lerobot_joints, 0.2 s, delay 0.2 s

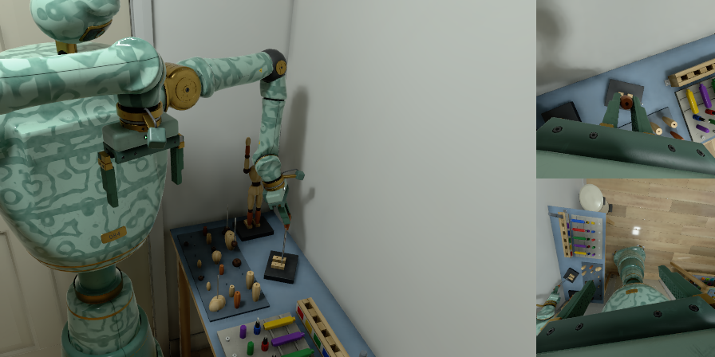R joints 123 17 -93 101 -94 109 -132, 348 -18 645, 0 1 -100, 0 -100 -1, 110. L joints 10 96 -89 107 -15 -31 -23, 141 576 204, 32 23 -92, 61 -79 2, 19. Torso joints 515. Base. Camera 965 -336 1080, -61 60 -51, 67 74 7
{"right_j1.pos": 123.3, "right_j2.pos": 16.6, "right_j3.pos": -93.2, "right_j4.pos": 101.0, "right_j5.pos": -94.1, "right_j6.pos": 109.4, "right_j7.pos": -131.6, "right_grip.pos": 100, "left_j1.pos": 9.6, "left_j2.pos": 95.9, "left_j3.pos": -89.2, "left_j4.pos": 107.2, "left_j5.pos": -15.2, "left_j6.pos": -31.1, "left_j7.pos": -23.1, "left_grip.pos": 17, "t1.pos": 515.0, "forward.pos": 0.0, "left.pos": 0.0, "turn_left.pos": 0.0}

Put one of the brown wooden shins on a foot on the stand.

{"right_j1.pos": 123.3, "right_j2.pos": 16.5, "right_j3.pos": -93.2, "right_j4.pos": 101.0, "right_j5.pos": -94.1, "right_j6.pos": 109.5, "right_j7.pos": -131.6, "right_grip.pos": 100, "left_j1.pos": 8.2, "left_j2.pos": 83.0, "left_j3.pos": -89.5, "left_j4.pos": 92.9, "left_j5.pos": -20.1, "left_j6.pos": -30.5, "left_j7.pos": -18.5, "left_grip.pos": 0, "t1.pos": 514.9, "forward.pos": 0.0, "left.pos": 0.2, "turn_left.pos": 0.0}
